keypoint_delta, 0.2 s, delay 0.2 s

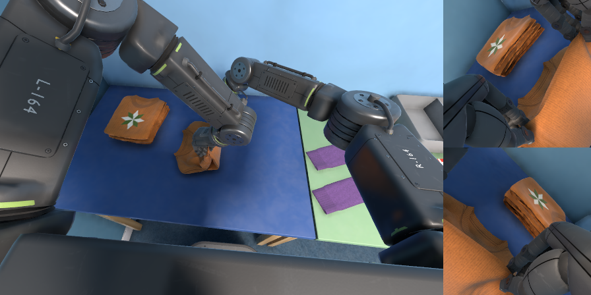R -30 485 443, -1 100 1, -100 -1 7, 0, tips 15 30 105, 18 44 106, 2 42 107, -10 36 101, -23 40 92. L -43 483 308, 0 100 -1, 88 0 -47, 0, tips 15 -31 105, 18 -44 106, 4 -42 106, -11 -38 102, -23 -40 92. Base. Head 4 57. Camera 1376, 0 84 54, 100 0 0

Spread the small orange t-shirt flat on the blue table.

R529538497495501499504501499t504538477i496474486m502486492r500498499l500500500 L528538496501501501501501501t504461476i496526486m500512493r500500500l500500500 B500500500
